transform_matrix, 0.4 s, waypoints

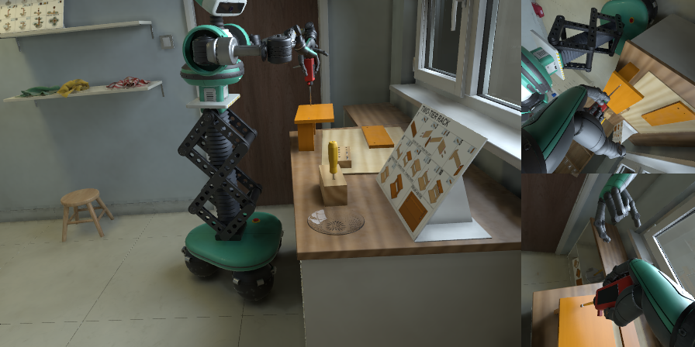R 400 190 1052, 3 0 -100, 55 84 1, 34, tips 0 20 122, 21 65 124, 5 72 125, -13 78 121, -27 68 109. L 457 344 1091, 61 -65 -44, 76 35 54, 88, tips 15 5 124, 24 -98 125, 6 -98 125, -10 -40 66, -21 -39 60. Base. Camera 504 -1766 1291, -18 92 -36, 98 16 -9
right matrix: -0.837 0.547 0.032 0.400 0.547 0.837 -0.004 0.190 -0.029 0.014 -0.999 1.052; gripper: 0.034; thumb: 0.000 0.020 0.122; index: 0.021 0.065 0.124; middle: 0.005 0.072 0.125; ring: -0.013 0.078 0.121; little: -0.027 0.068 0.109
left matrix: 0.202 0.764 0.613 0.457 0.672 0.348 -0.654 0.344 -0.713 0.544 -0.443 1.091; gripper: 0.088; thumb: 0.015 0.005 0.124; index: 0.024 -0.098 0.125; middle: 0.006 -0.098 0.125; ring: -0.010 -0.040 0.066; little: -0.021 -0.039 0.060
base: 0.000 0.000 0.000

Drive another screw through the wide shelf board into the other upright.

right matrix: -0.834 0.552 0.019 0.401 0.552 0.834 -0.002 0.189 -0.017 0.009 -1.000 1.039; gripper: 0.018; thumb: 0.019 0.071 0.100; index: 0.020 0.044 0.116; middle: 0.004 0.057 0.120; ring: -0.012 0.072 0.121; little: -0.027 0.069 0.109
left matrix: 0.200 0.765 0.612 0.458 0.672 0.348 -0.654 0.345 -0.713 0.542 -0.444 1.090; thumb: 0.015 0.005 0.125; index: 0.023 -0.098 0.125; middle: 0.007 -0.098 0.125
